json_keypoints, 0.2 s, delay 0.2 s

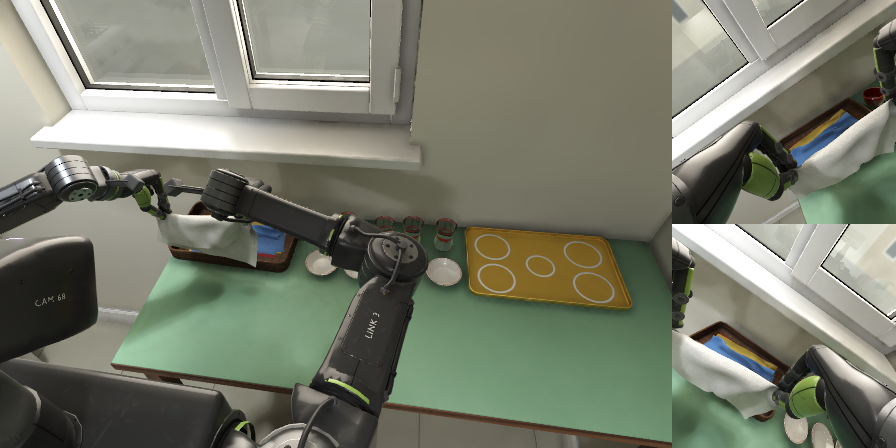R 548 38 204, 9 12 -99, 99 5 10, 0, tips 17 38 124, 17 51 126, 5 47 124, -10 43 56, -22 42 51. L 548 231 205, 9 -13 -99, -99 5 -9, 0, tips 18 -31 124, 25 -45 124, 6 -44 124, -10 -43 56, -22 -42 51. Base. Camera -38 -289 819, 68 15 -71, 17 -98 -5
{"right": {"points": [537.0, 23.9, 322.5, 538.3, 37.7, 202.9, 558.2, 38.7, 204.9], "thumb": [16.8, 37.8, 124.0], "index": [16.7, 51.2, 125.6], "middle": [5.5, 47.4, 123.7], "ring": [-9.8, 43.2, 56.0], "little": [-21.7, 41.8, 51.2]}, "left": {"points": [537.6, 246.9, 324.0, 538.2, 231.9, 204.5, 558.0, 230.9, 206.4], "thumb": [18.0, -31.1, 124.1], "index": [24.8, -44.7, 123.8], "middle": [5.9, -44.3, 124.3], "ring": [-9.9, -43.1, 55.8], "little": [-21.8, -41.6, 50.9]}, "base": [0.0, 0.0, 0.000]}

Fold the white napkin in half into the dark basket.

{"right": {"points": [565.0, 24.3, 323.4, 566.6, 37.8, 203.8, 586.5, 38.8, 205.8], "thumb": [18.2, 62.6, 113.1], "index": [19.5, 35.5, 119.4], "middle": [5.0, 38.2, 118.3], "ring": [-9.9, 43.5, 55.6], "little": [-21.3, 41.8, 51.2]}, "left": {"points": [566.4, 246.6, 325.6, 567.1, 231.8, 206.2, 587.0, 230.8, 208.1], "thumb": [17.7, -56.2, 114.7], "index": [19.1, -35.3, 119.4], "middle": [4.3, -35.1, 118.9], "ring": [-10.0, -43.4, 55.7], "little": [-21.4, -41.6, 50.9]}, "base": [0.0, -0.1, 0.000]}
